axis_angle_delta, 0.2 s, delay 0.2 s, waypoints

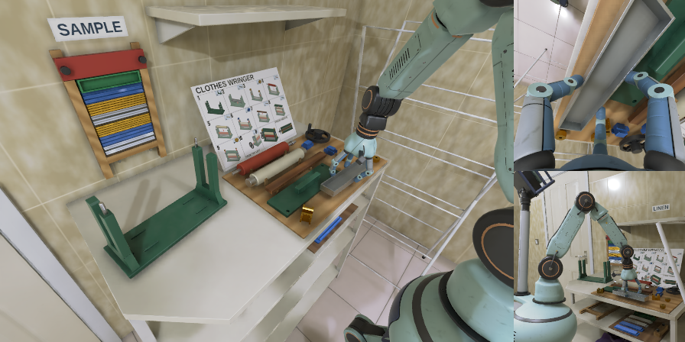R 355 -216 50, 10 0 -99, 99 -2 10, 71, tips 0 -35 147, 41 27 150, -39 26 150. Base. Camera 102 450 524, 57 -56 -60, -68 -73 3

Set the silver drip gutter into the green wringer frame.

position: 2.4 11.4 6.0; rotation: -0.19 0.39 0.90 0.4; gripper: 5.6; thumb: 0.0 0.7 -0.1; index: -0.1 -0.5 0.1; middle: 0.5 -0.8 0.0
base: 0.0 0.0 0.0
